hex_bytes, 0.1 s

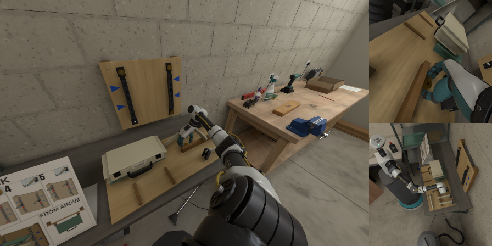R 20 599 575, 0 100 0, -87 0 -50, 44, tips 15 17 124, 23 76 125, 6 77 125, -10 40 66, -21 39 60. Base. Head -51 36. Camera 632, 1 60 80, 100 -2 0

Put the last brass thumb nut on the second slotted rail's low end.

8008008008008008008AD800800800800800800800800800800800800800800800800800800800800
